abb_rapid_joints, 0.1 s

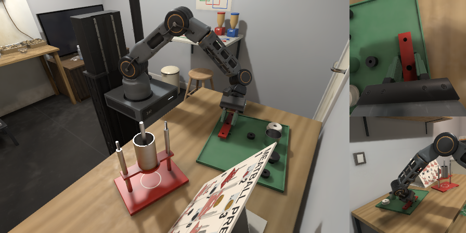R joints -19 44 91 130 -64 129, 563 32 43, 13 -68 -72, -98 -19 0, 32. Torso joints 476. Base. Camera 811 -605 545, -52 62 -58, 78 62 -4
MoveAbsJ [-18.6,43.7,91.4,129.9,-63.8,128.7], vmax, fine, tool0;
g_MoveTo 31.8;
Set_torso [476.3];
Set_base [0.0,0.0,0.0];

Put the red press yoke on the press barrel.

MoveAbsJ [-18.5,43.0,91.6,130.1,-64.2,128.2], vmax, fine, tool0;
g_MoveTo 0.0;
Set_base [0.1,0.0,0.0];
